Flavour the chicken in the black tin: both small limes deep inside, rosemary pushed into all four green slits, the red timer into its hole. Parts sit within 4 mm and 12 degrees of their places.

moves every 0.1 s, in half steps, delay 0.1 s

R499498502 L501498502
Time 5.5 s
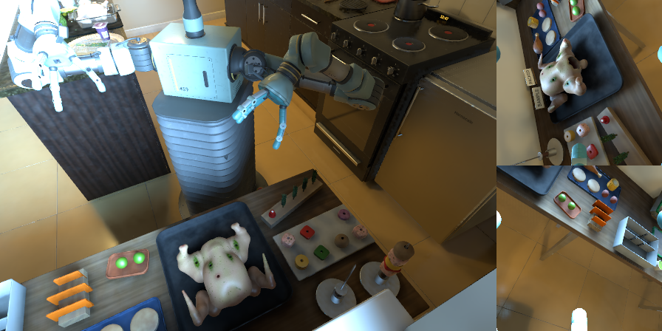C547 R384599407530561427410492457142t500418647i571541647m429541647e320612466 L501621395440558446459536584142t500582647i571459647m429459647e591628442

B499503502
B498511508
L503498503 B496522516
B494532525
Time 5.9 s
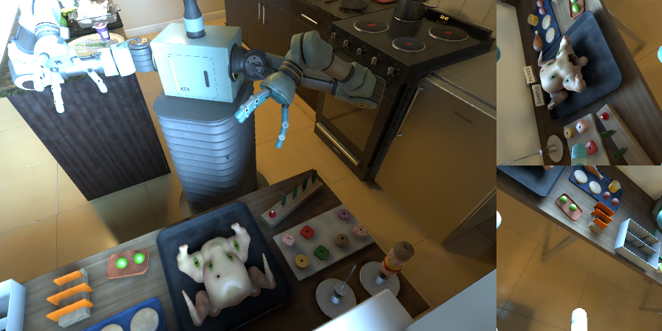C547 R387599406531561427411492455142t500418647i571541647m429541647e322612464 L505620396441559445458536583142t500582647i571459647m429459647e593628443

B492542532
B490550538
R505496504 B489556542
B487560545
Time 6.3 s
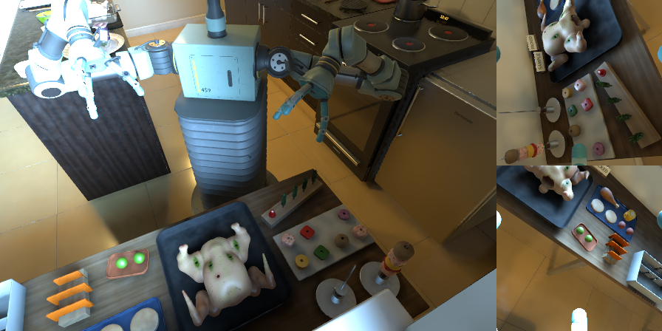C547 R417599398538561431416492447142t500418647i571541647m429541647e343612451 L535621400446559439450535579142t500582647i571459647m429459647e615629454

B486563547
B486564548
B487562548
B488559545
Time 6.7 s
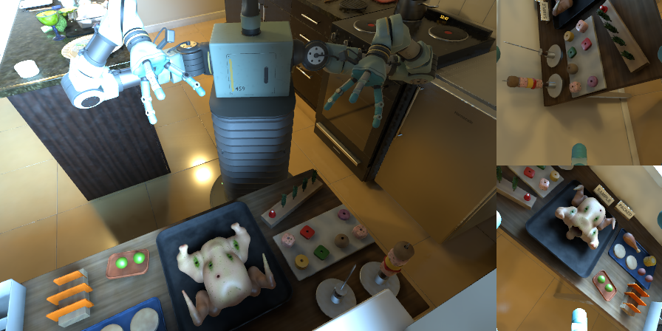C547 R459599394547561436424492435142t500418647i571541647m429541647e378612435 L576621412455558432439536571142t500582647i571459647m429459647e647628476

B489554541
B491547535
B492538529
B494528522
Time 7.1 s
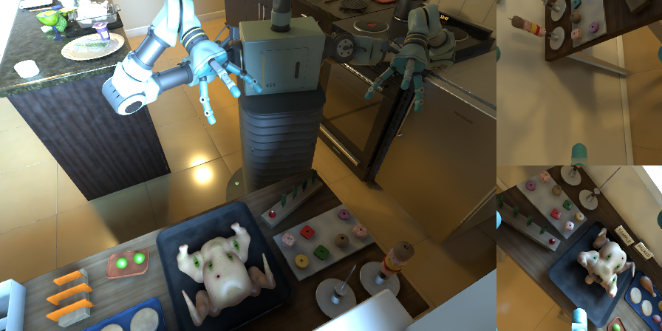C547 R495599394554561442432492427142t500418647i571541647m429541647e410612425 L609621425463558428431535563142t500582647i571459647m429459647e672628499

B497518514
hold
hold
hold
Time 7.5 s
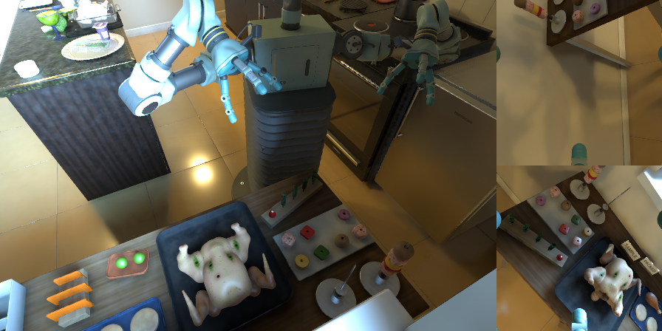C547 R505599395556561444435492425142t500418647i571541647m429541647e422613423 L618621430466558426429535561142t500582647i571459647m429459647e681627508

hold
hold
hold
hold
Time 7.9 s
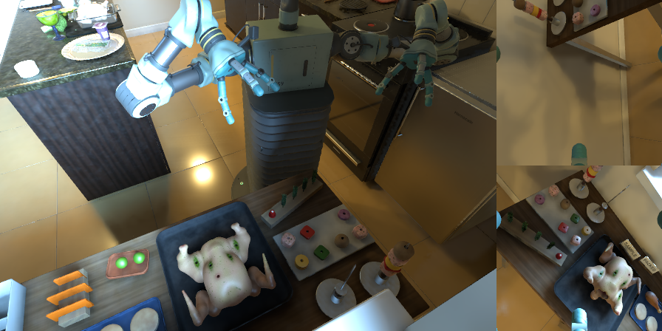C547 R504599394556561444435492425142t500418647i571541647m429541647e422612422 L617621429466558426429536561142t500582647i571459647m429459647e681628507

hold
hold
R490504497500502500500t500504500i497498500m503498500
R485508493501504502500t500512500i490494500m510494500
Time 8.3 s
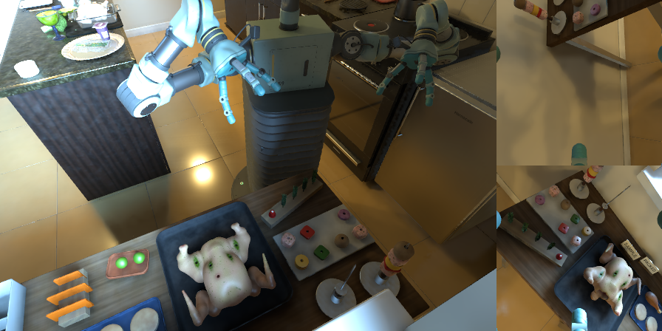C547 R504599394556561444435492425142t500418647i571541647m429541647e422612422 L617621429466558426429536561142t500582647i571459647m429459647e681628507

R478514489503504503500i490494500m510494500
R473518486503506503500t500509499i491495499m509495499
R461528478505510506500t500506500i491495500m509495500
R451536469506512508500t500506500i490495500m510495500
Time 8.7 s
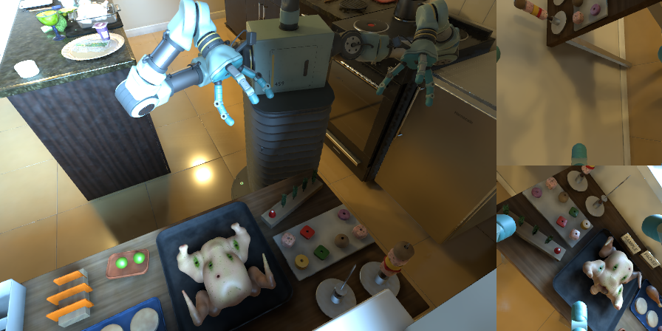C547 R501602392554563444433492427119t500432647i558534647m442534647e420614424 L617621430466558426429536561142t500582647i571459647m429459647e681628507

R442544464508514509500t500506500i490494500m510494500
R439548461508514509500t500507500i490494500m510494500
R435548460508516509500t500507500i490494500m510494500
R435548458508516509500t500508500i490494500m510494500
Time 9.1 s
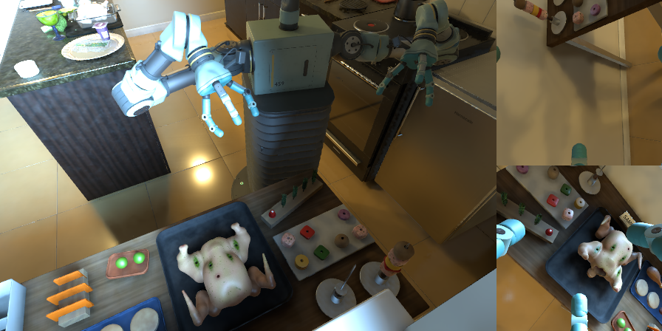C547 R491610385546568443427492432095t500440647i546527647m454527647e415617429 L617621429466558426429536561142t500582647i571459647m429459647e681628507

R435548458508516509500t500508500i490494500m510494500
R437548460507516511500t500509500i490494500m510494500
R437548460507516511500t500509500i489494500m511494500
R437548460507516511500t500511500i491495500m509495500
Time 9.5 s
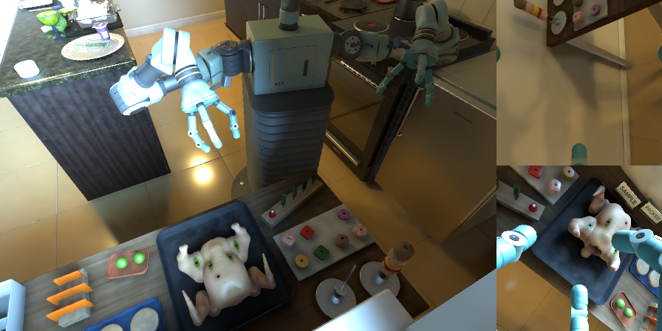C547 R480619378537573442422491438070t500450647i534520647m466520647e410620435 L617621429466558426429536561142t500582647i571459647m429459647e681628507

R437550458508516509500t500512500i495497500m505497500
R437550458508516509500t500512500i497498500m503498500
R437548458508516509500t500502500i495497499m505497499
R437548460507516511500t500509497i486492495m514492495e499514504
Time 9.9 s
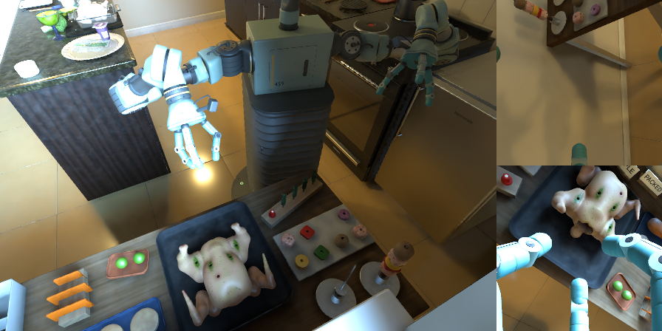C547 R469628370527577443417489445050t500465647i527516647m473516647e407622438 L617621429466558426429536561142t500582647i571459647m429459647e681628507

R437548460507516511500t500502499i498499499m502499499
R437550460507516511500t500509498i494497497m506497497
R437548458508516509500t500501501i507504502m493504502
R437548458508516509500
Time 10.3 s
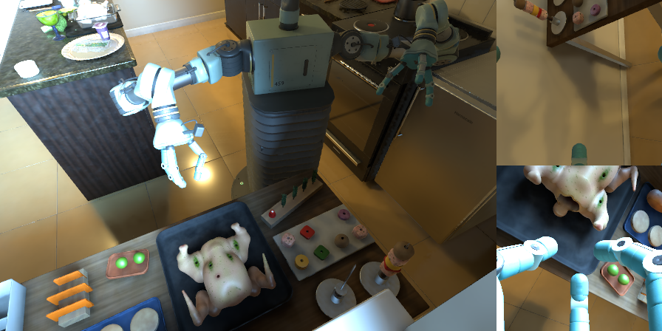C547 R458637363517581445413486453034t500471645i520512644m480512644e407624439 L617621429466558426429536561142t500582647i571459647m429459647e681629507

R437548458508516509500
R437548458507516511500t500499501i503502501
R437548458507516511500
R439548459507516511500
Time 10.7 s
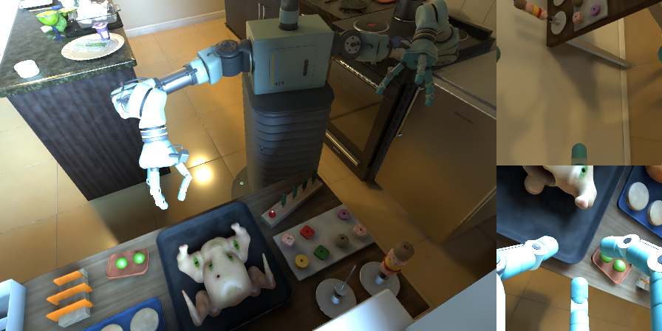C547 R447646355508585448410484460045t500469646i526515646m474515646e407626439 L617621429466558426429536561142t500582647i571459647m429459647e681629507

R439550459508516509500
R439550459508516509500
R439552459507516511500
R443552460507516511500
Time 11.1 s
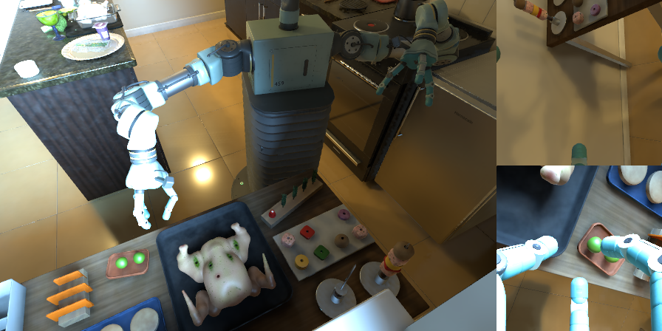C547 R436655347499588452407481468045t500469647i526515646m474515646e409628436 L617621429466558426429536561142t500582647i571459647m429459647e681629507

R453556463506512508500
R463558470505508506500
R477554479
R485542487
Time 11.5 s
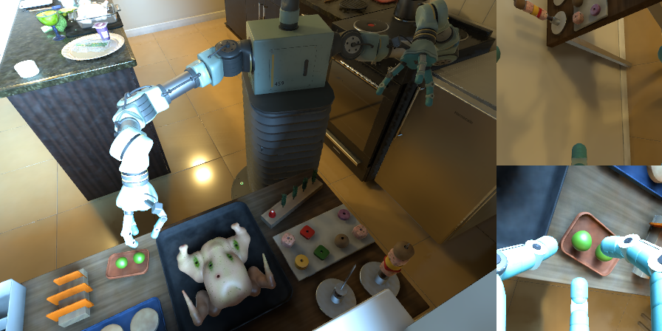C547 R428665341492589456406478474045t500469647i526515646m474515646e412630432 L617621429466558426429536561142t500582647i571459647m429459647e681629507

R493522494
hold
hold
hold
